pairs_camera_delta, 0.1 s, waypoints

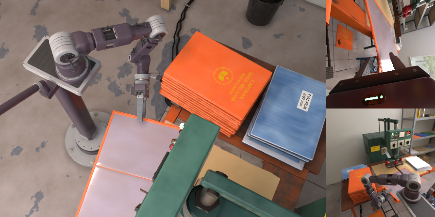R -93 44 1487, -3 100 -8, -9 -8 -99, 61. Camera 2114, 0 -40 -92

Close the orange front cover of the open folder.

position x=-2 y=+31 z=-9 rotation rx=+0.3 ry=+0.2 rz=-0.1 grip=-5
